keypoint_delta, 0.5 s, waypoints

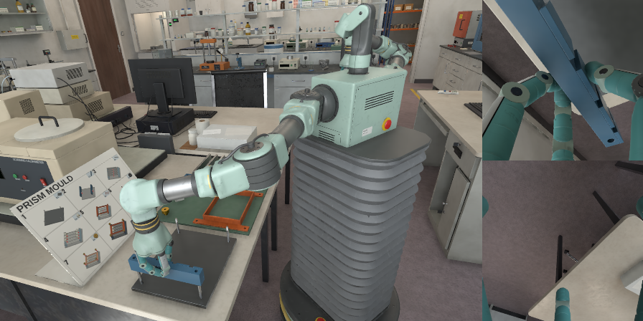R 489 319 1372, 0 100 0, -98 0 22, 142, tips 0 -82 147, 71 41 147, -71 41 147. L -247 588 551, 3 100 0, 30 -1 96, 12, tips 0 31 146, 4 -2 146, -5 -2 146. Base. Camera 692, -3 44 90, 100 6 0

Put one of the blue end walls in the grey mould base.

R501500501500501500500501500 L499508502508499521495501484t500469485i464520463m535520464
